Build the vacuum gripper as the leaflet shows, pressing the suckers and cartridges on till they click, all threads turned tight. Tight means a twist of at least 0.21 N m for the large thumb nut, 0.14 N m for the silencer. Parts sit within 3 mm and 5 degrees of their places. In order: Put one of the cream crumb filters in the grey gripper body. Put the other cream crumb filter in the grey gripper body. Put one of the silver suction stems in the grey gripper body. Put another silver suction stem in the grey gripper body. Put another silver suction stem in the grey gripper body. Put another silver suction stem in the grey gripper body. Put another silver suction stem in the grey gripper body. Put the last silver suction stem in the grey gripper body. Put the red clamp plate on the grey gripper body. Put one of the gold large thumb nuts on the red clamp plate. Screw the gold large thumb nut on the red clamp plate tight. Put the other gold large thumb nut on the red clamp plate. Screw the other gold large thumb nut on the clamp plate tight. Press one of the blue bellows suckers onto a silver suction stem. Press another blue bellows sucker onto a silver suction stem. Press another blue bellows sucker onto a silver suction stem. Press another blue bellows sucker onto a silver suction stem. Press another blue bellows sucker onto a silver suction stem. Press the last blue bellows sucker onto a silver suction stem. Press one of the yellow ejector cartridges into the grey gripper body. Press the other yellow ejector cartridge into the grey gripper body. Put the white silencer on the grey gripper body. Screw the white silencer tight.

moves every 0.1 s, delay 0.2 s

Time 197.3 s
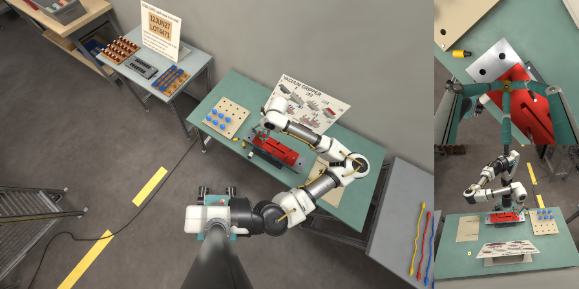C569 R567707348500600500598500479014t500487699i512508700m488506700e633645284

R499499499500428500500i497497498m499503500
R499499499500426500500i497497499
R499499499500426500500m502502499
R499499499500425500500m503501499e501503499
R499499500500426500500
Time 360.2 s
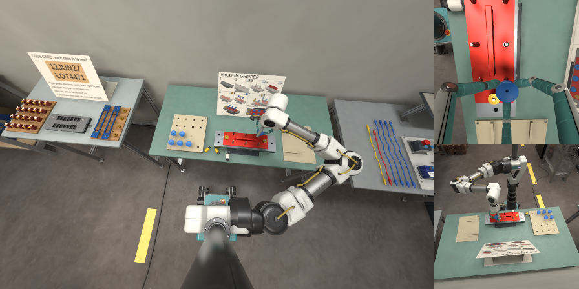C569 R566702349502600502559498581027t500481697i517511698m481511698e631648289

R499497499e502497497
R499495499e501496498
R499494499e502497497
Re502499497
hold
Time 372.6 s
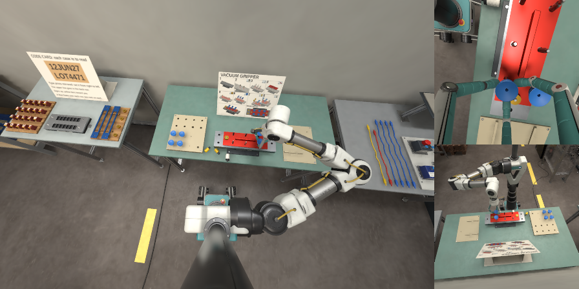C569 R565701334501600502542498591027t500480698i518510698m483510698e636648280

Rt500530489i462478482
hold
hold
R499504499
R499501499
R499497499
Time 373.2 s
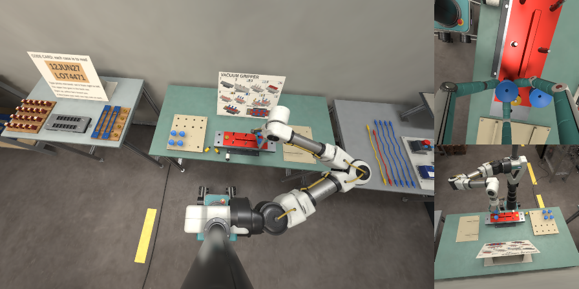C569 R565702334501600502542498591027t500480697i517510698m483510697e636648280

R499495499
R499495499
R499495499
hold
hold
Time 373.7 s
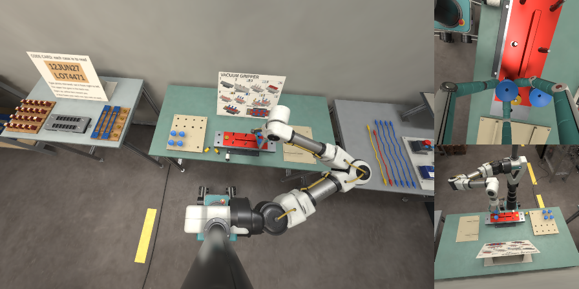C569 R565701333501600501541498591027t500480698i518510698m483510698e636648279

Rt500515495i480488492m519489493
Rt500501500i500500501m501500500
Rt500499500i501500500m499500500
Rt500499500i501501500m499501500
Rt500499499i501501499m499501499
Rt500499499i501501499m499501499
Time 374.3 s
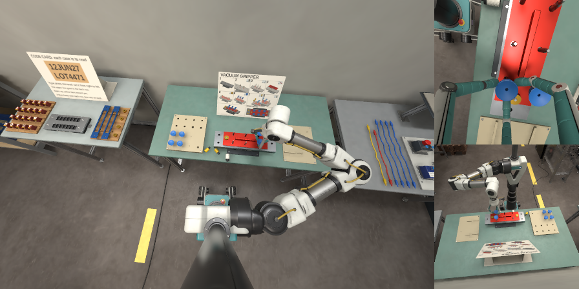C569 R565701333501600502542498591032t500478698i520511699m481511698e635648279

Rt500498499i502501499m498501499
Ri501501500m499501500
R498495499t500495501i504503501m496503501
R498487499i504503501m495503501
R492481499t500496502i504502501
R482478500t500498501m497501501
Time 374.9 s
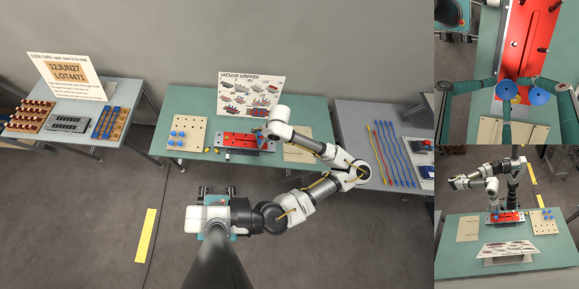C569 R565700333501600501541498591041t500472698i524514699m477514698e635648280

R467480501500501500500
R451484502t500499500
R438489503500502501500m499500500e470488544
R430493503500502501500
R427496503499502501500
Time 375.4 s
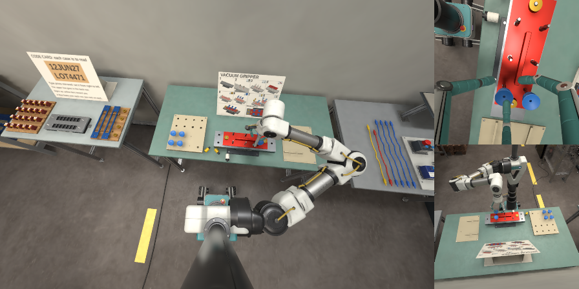C569 R554693334501600502542498591048t500469699i526515699m473515699e631644288

R427498504500502500500
R426500505500502500500
R426502505500503500500
R426504505
R427505506500502501500
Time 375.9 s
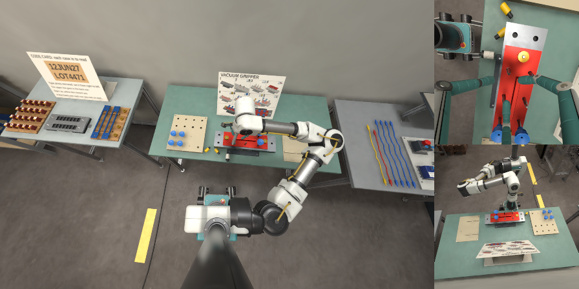C569 R526692336501600501545499589049t500469699i526515699m473515699e612639309

R428506507500502501500e443497531
R428507507500502501500
R428508508501503501500
R428510508
R428511509501502501500
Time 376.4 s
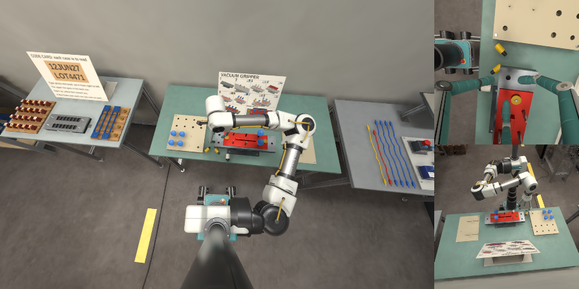C569 R497695339501600500548500588049t500469699i526515699m473515699e587638324

R428513511500502501500
R429514512500502501500
R430516514501502501500
R432519516501502501500
R434523519501502501500e438509499
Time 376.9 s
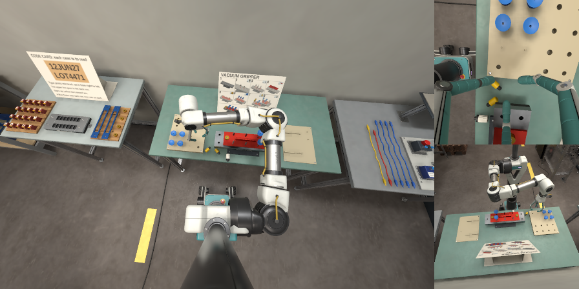C569 R469700344501600499551500586049t500469699i526515699m473515699e561639332

R440526523501502501500
R449530526501502501500
R462529526
R477526523
R489518517
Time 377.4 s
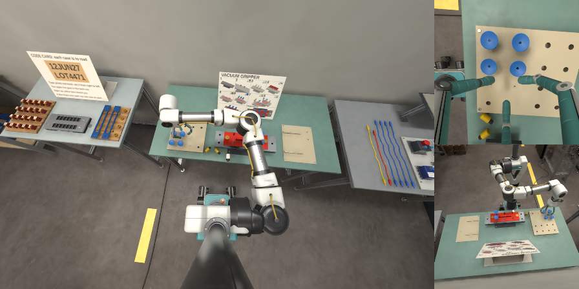C569 R445710353501600499553500585049t500469699i526515699m473515699e536643332

hold
R499503504
hold
hold
hold
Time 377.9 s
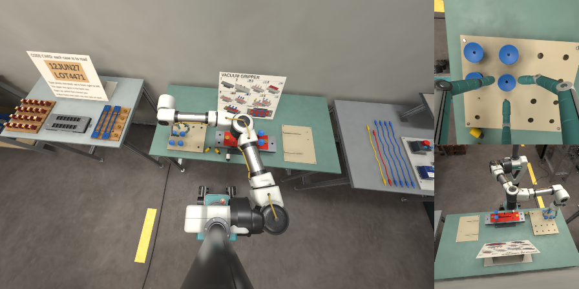C569 R441716359500600500553500585049t500469699i526515699m473515699e529647330

R500505498
R500511498
R500519498
R500522498
R500521498
R500517499
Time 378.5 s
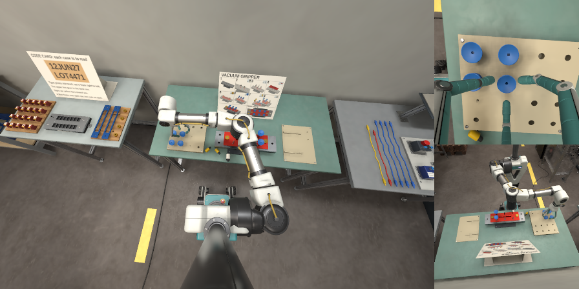C569 R441719359500600500553500585049t500469699i526515699m473515699e529649331

R500510499
hold
hold
Rt500502500i498499500m502499500
Rt500508500i493496500m507496500
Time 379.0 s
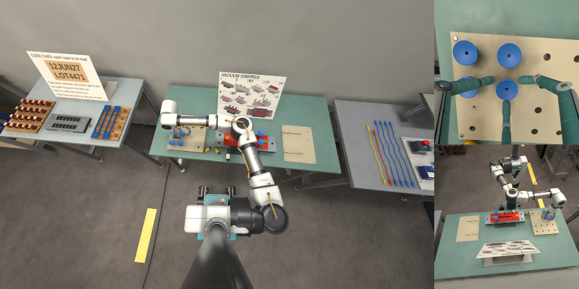C569 R441726358500600500553500585049t500469699i526515699m473515699e529653331

Rt500511500i490494500m510495500
Rt500511500i491495500m510495500
Rt500503499i496497499m504498499
Rt500506498i490494496m509494497
Rt500511496i483490493m516490494
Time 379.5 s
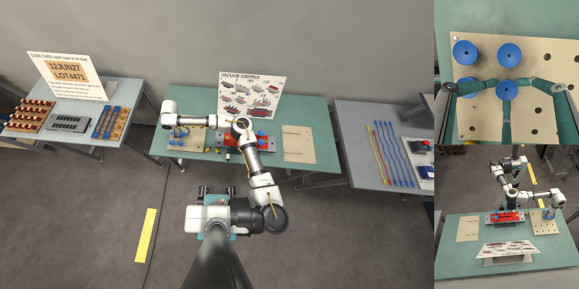C569 R441726358500600500553500585032t500478700i519511700m480512700e529653331

Rt500513496
Rm516491494
hold
hold
R499491499t500511497
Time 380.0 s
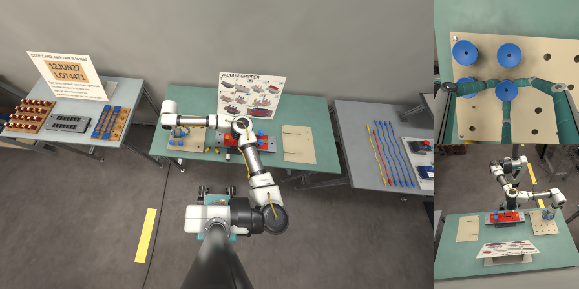C569 R441726358500600500553500585030t500479699i518510699m481511699e529653331

R500483499
R506474498
R515469497500499500500e516482503
R532467496500498500500
R547467496500497500500
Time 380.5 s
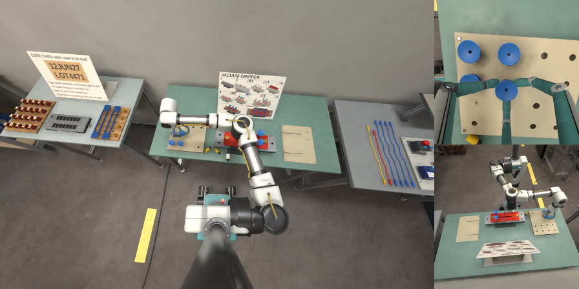C569 R442721358500600500553500585030t500479699i518510699m481511699e530651331

R559468495499496500500
R565470494499496499500
R568473493499496499500e564488499
R569475493500496499500e565488495
R570477493500495499500e567490491
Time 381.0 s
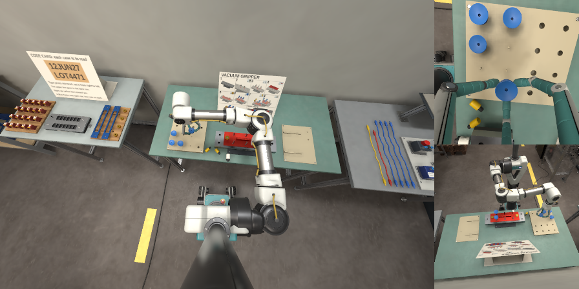C569 R462708357499600500549500587030t500479699i518510699m481511699e549644333

R570478493500495499500e566491487
R569480493499495499500
R570481493499496499500
R570482493499496499500
R570483493499495499500
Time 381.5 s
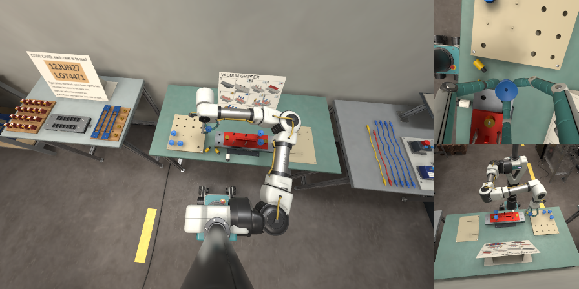C569 R490700355500600501544500590030t500479699i518510699m481511699e575640329

R571485493499495499500
R570486493499495499500
R571489493500495499500
R570490493500495500500e554503461
R568495493500496499500e550503460
